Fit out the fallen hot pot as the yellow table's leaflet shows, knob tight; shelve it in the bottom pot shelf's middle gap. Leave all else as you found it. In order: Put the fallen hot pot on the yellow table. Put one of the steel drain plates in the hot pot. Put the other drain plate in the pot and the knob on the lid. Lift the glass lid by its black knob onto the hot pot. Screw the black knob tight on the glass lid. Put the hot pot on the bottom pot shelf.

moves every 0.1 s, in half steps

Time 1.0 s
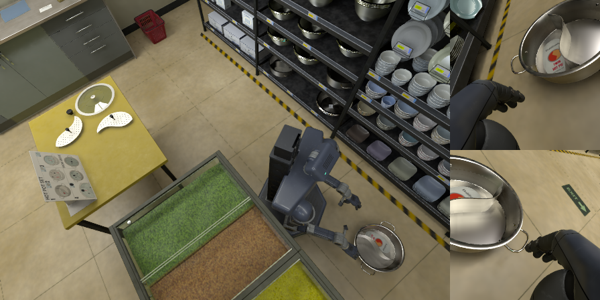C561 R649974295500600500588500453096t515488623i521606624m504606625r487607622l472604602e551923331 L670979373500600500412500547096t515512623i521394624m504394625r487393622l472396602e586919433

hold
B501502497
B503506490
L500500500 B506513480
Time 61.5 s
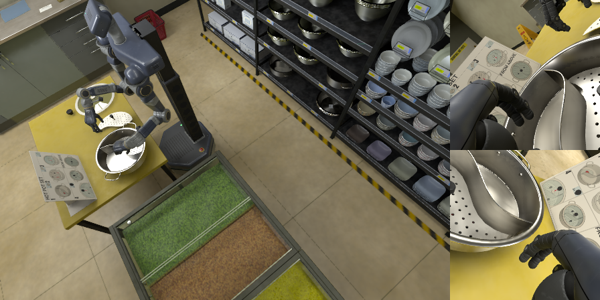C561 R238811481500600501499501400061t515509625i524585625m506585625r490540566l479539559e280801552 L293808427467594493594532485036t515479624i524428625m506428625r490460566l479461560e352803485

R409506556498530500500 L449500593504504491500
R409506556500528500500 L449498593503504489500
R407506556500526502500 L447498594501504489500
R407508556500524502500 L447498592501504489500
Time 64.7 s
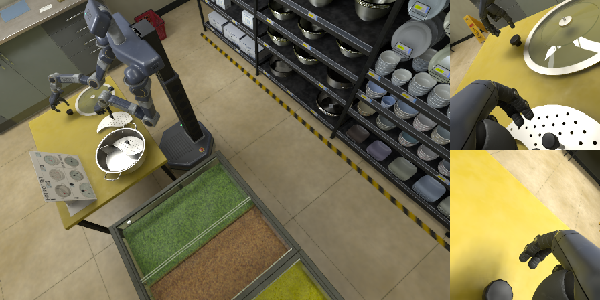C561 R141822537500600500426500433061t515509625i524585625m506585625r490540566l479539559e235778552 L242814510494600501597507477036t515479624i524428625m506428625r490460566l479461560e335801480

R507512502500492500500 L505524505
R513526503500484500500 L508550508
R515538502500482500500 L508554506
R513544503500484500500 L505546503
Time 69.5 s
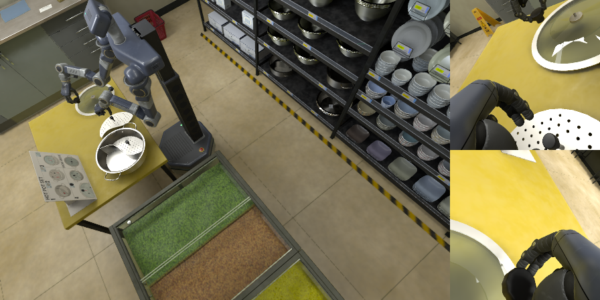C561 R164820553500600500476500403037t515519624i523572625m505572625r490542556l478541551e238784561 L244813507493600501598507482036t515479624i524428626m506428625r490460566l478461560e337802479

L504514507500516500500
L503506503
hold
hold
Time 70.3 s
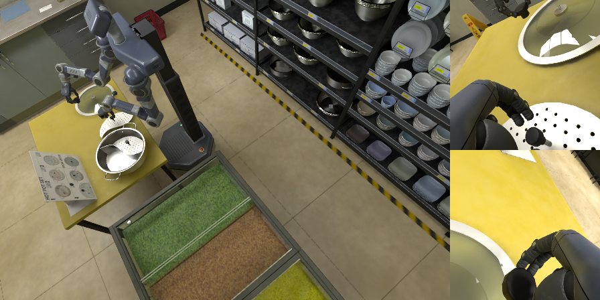C561 R164820553500600500476500403037t514519624i523571625m505572625r490543556l478541551e238784561 L244823508494600502597507477036t515479624i524428626m506428625r490460566l478461560e341802479

L502524500
hold
hold
Lt500496500i500505500m500504500
L504500499t500488500i500513500m500512500
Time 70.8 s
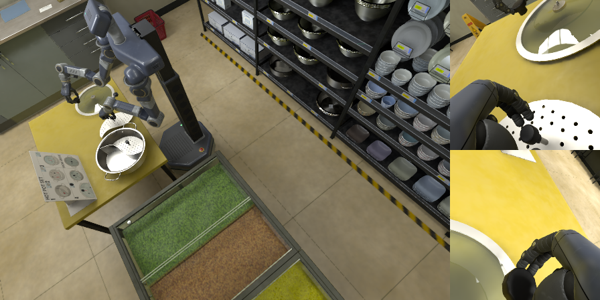C561 R164820553500600500476500403037t514519624i523571625m505572625r490543556l478541551e238784561 L244826508493600502597507477032t515477624i524431626m506430625r490460566l478461560e343803479

Li500513500m500512500
Lt500489500i500507499m500508500
Lt500501500i500503499m500501500
Lt501491497i499507498m500504498r500500499l501500499
Lt502481493i498512496m500509495r500500497l501500497
Lt503474490i497515495m499512494
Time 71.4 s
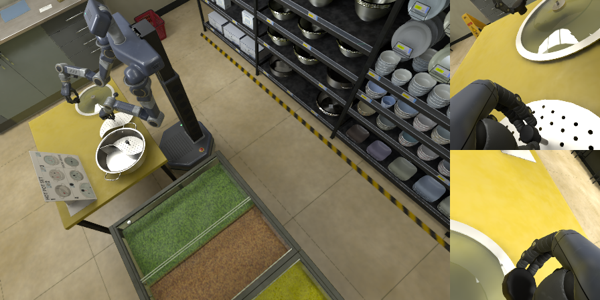C561 R164820553500600500476500403037t514519624i523571625m505572625r490543556l478541551e238784561 L244826508493600502597507477015t515469624i524440626m506439625r490460564l479461558e343803479

L502498501r500500497
Lt503475491i497515495m499512495r500500497l500500498
R504498501500498500500 Ll500500498
R514498507500492500500 L502494500t504475490r500500497l500499498
R522496515500486502500 L502488500r500500497l501499498
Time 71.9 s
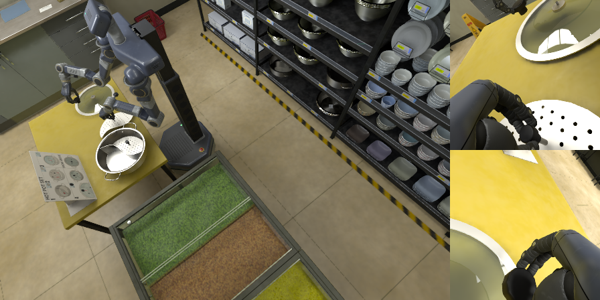C561 R165820553500600500479500402037t514519624i523571625m505572625r490543556l478541551e238784561 L244826508494600502597507477014t514469624i524440626m505440625r490460560l479460555e343803479

R532496521500480500500 L500470498
R542496527500474500500 L497448495i497515494r500499498l500499498
R549496533500470500500 L486424487
R552496534500468500500 L478412479500498500500
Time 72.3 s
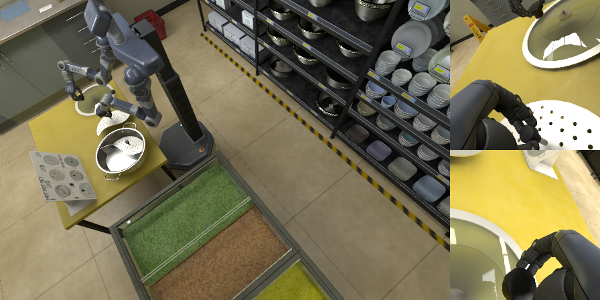C561 R173820559499600500497500400037t514519624i523571625m505572625r490543556l478541551e240785565 L242816506493600502597507477014t515469624i524440626m505440625r490459558l479459553e337802479

R545496530500472500500 L481422472500494500500r500499498l500499498
R539498525500476500500 L488438468500490500500
R535496524500478500500e513508542 L492444467500486500500
R532496521500480500500e519508569 L502456460500478500500r499498499
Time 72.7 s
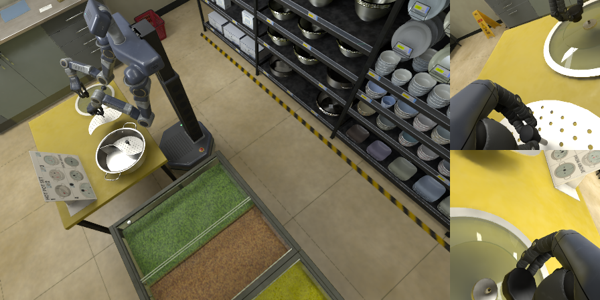C561 R180819565499600500515500401037t514519624i523571625m505572625r490543556l478541551e243787570 L239803501493600501598507483014t515469624i524440626m505440625r490458556l478458551e327799478

R530498519500482498500e520502571 L514472455500470500500
R519498510500468498500e503484569 L518486456500468500500
R509498502500448500500e479462571 L519494460500470500500
R504500499500434500500e465444566 L517498463498470500500
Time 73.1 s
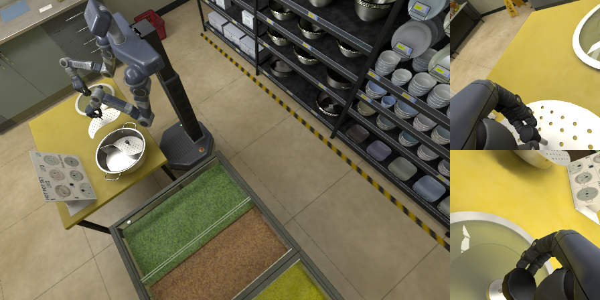C561 R185819568499600500542500409037t514519624i523571625m505572625r490543556l478541551e243784586 L241798490493600500600507507014t515469624i524440626m505440625r490457555l478458551e328799478

R502500500500424500500t503527493e454428557 L519500460498468500500
R504498499500416500500e447418542 L522498457500466500500
R504498501500414500500e444416522 L526498454500464500500
R504498501500412500500e448422505 L526498454500464500500
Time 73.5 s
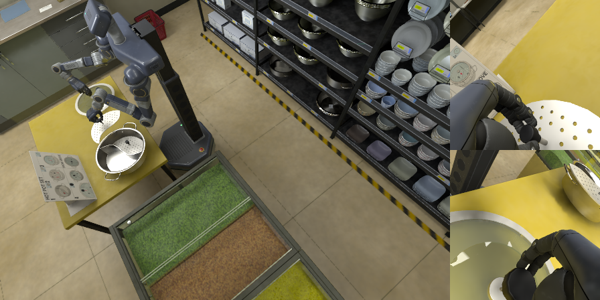C561 R185819568500600500587500450037t514519624i523571625m505572625r490543556l478541551e233768595 L246798481493600498594507532014t515469624i524440626m505440625r490457555l478458551e331800479

R504498499500412500500e454432491 L524498455500464500500
R504498499500420500500e464444486 L524498455500464498500
R504498499500452500500 L526498454500464498500
L526498454500464500500
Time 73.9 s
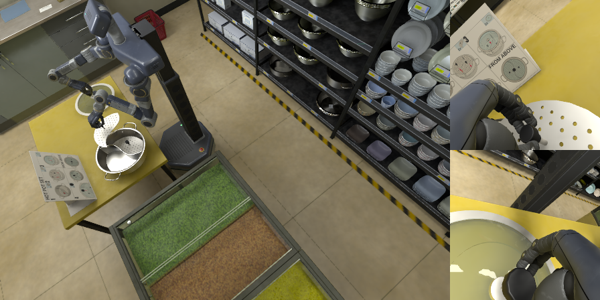C561 R185819568500600500600500502037t514519624i523571625m505572625r490543556l478541551e226756594 L250798471494600497582507557014t515469624i524440626m505440625r490457555l478458551e333801479

R504498501 L524498455498464500500
L524496455498464500500
L523498453500464500500
L523498453500464500500
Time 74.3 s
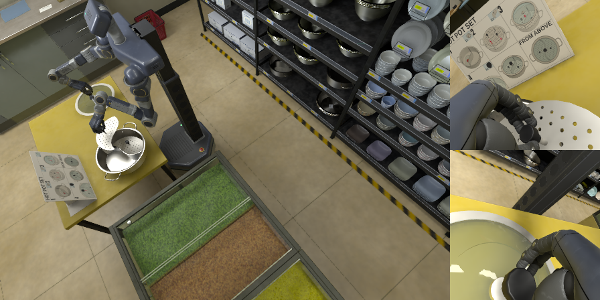C561 R185819568500600500600500503037t514519624i523571625m505572625r490543556l478541551e226756594 L255798461495600495563507577014t515469624i524440626m505440625r490457555l478458551e333801479

L523498453500464498500
L524498455500464500500
L524498455500464500500
L524496455500464500500
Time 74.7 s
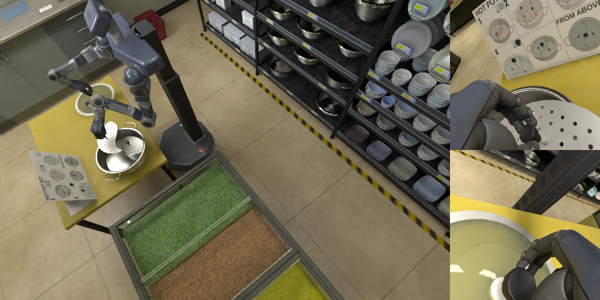C561 R185819568500600500600500503037t514519624i523571625m505572625r490543556l478541551e226756594 L260798451497600494540507592014t515469624i524440626m505440625r490457555l478458551e331800478

L523496453500464500500
L523498453500464500500
L524498455500464500500
L526498454500464500500
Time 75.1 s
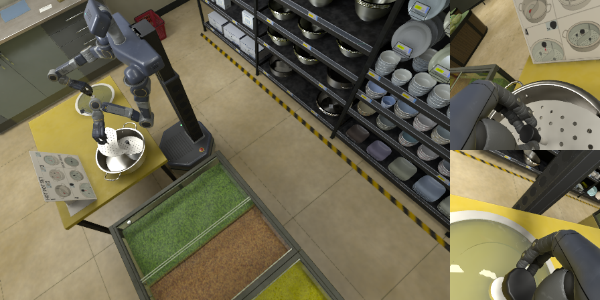C561 R185819568500600500600500503037t514519624i523571625m505572625r490543556l478541551e226756594 L265798440499600493513507599014t515469624i524440626m505440625r490457555l478458551e328799477

L526498454500464498500
L523498453500464500500
L523498453500464500500
L523498453500464500500e477490498
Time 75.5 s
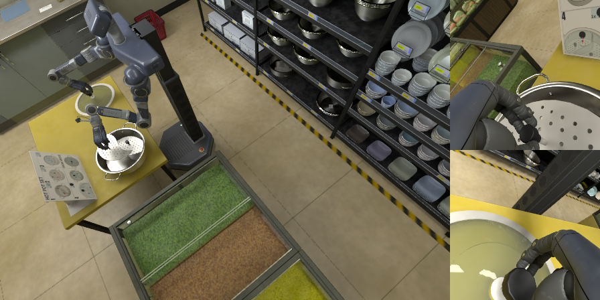C561 R185819568500600500600500503037t514519624i523571625m505572625r490543556l478541551e226756594 L270798430501600493485507599014t515469624i524440626m505440625r490457555l478458551e324798475

L523498453500464500500e472488505
L522498457500466500500e471488507
L518498467500474500500e476490504
L513498478498482500500e482492502
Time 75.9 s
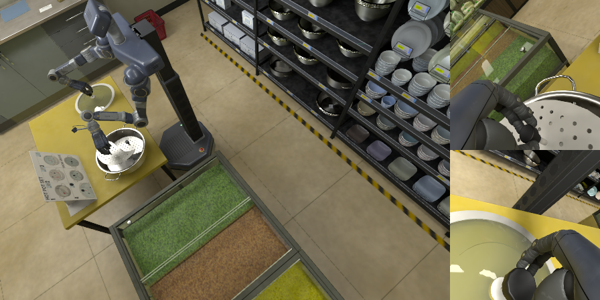C561 R185819568500600500600500503037t514519624i523571625m505572625r490543556l478541551e226756594 L274798421503600494462506592014t515469624i524440626m505440625r490457555l478458551e319796476

L509498487498490500500
hold
hold
L502500501
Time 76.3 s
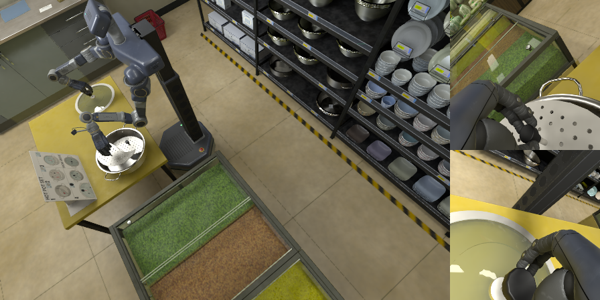C561 R185819568500600500600500503037t514519624i523571625m505572625r490543556l478541551e226756594 L275798420503600494458507590014t515469624i524440626m505440625r490457555l478458551e318795476

R506506500 L504520501500502502500e511506512
R509514504e500498502 L506544500500504502500e524512521
R507516504e498494500 L506558500500504502500e531514517
R504512501e495494497 L504562499
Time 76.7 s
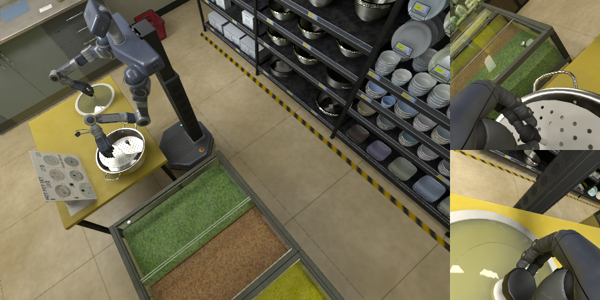C561 R186822569500600500600500503037t514519624i523571625m505572625r490543556l478541551e226756595 L275806420502600494460506591014t515469624i524440626m505440625r490457555l478458551e323798480

R504512499 L502564500
R502510500 L502562500
L502552500
R504500499 L502540501
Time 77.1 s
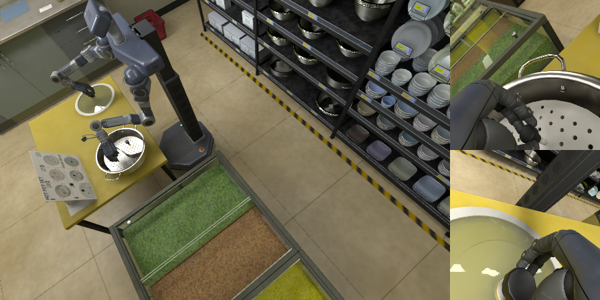C561 R186824569500600500600500503037t515519624i523571625m505572625r490543556l478541551e226756594 L275820420502600494460506591014t515469624i524440626m505440625r490457555l478458551e329800481

L502530501
L504522499
L504512499
hold
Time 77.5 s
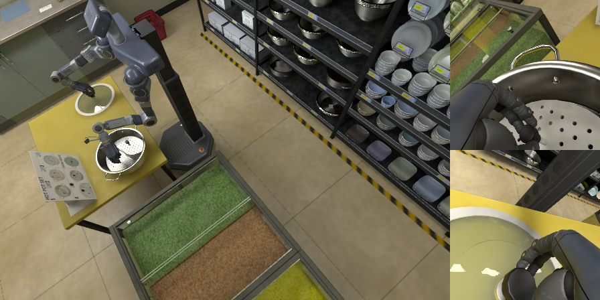C561 R186824569500600500600500503037t515519624i523571625m505572625r490543556l478541551e226756594 L275825420501600494460506591014t515469624i524440626m505440625r490457555l478458551e331801481

hold
R504500499500544502500t504539487i498480494m500482494 Lt501487496i498508497m500506498
R503500497500590502500t505543483i498477492m500480492 L502500500500502500500t500501500i500501500m500501500
R501500498500608500500t505545482i497475492m500478492e542530545 L502500500500504500500t500501500i500498500m500498500
